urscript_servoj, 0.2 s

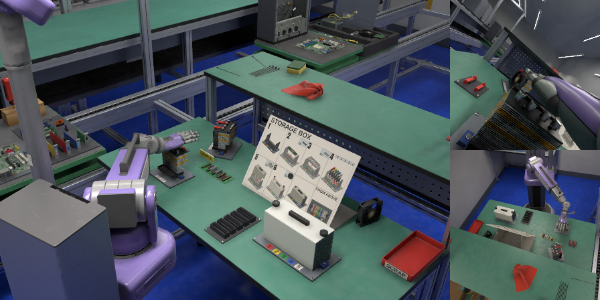R joints -36 75 90 -71 -49 90, 687 288 89, 47 -13 -87, 84 -23 48, 27, tips 58 103 74, 27 141 91, 4 150 97, -17 142 93, -40 121 81. Torso joints 661. Base. Camera -711 -797 1165, 73 45 -52, 53 -85 0
servoj([-0.6274, 1.3049, 0.090, -1.2424, -0.8495, 1.5634])
rq_move(181)
set_thumb([0.058, 0.103, 0.074])
set_index([0.027, 0.141, 0.091])
set_middle([0.004, 0.150, 0.097])
set_ring([-0.017, 0.142, 0.093])
set_little([-0.040, 0.121, 0.081])
set_torso([0.661])
set_base([0.000, 0.000, 0.0000])

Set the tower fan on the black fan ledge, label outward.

servoj([-0.5878, 1.2945, 0.065, -1.2533, -0.8147, 1.5625])
rq_move(182)
set_thumb([0.056, 0.104, 0.074])
set_index([0.027, 0.141, 0.092])
set_little([-0.040, 0.120, 0.081])
set_base([0.000, 0.000, -0.0002])
